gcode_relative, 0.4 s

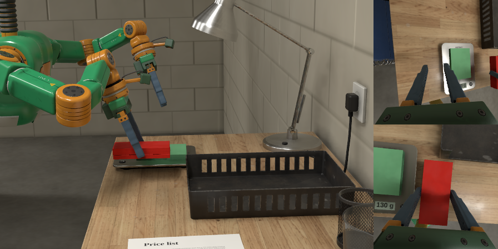R 373 -109 83, 37 -1 -93, -1 -100 0, 65. L 426 193 133, 33 -33 -89, 2 -94 35, 36. Camera 457 -1525 504, 2 97 -25, 100 -3 -2

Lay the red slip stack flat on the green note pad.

T1 G91 G1 X25.1 Y84.0 Z-5.6 A0.0 B0.0 C0.0 S54.9
T2 G91 G1 X0.0 Y0.3 Z0.0 A0.0 B0.0 C0.0 S36.2
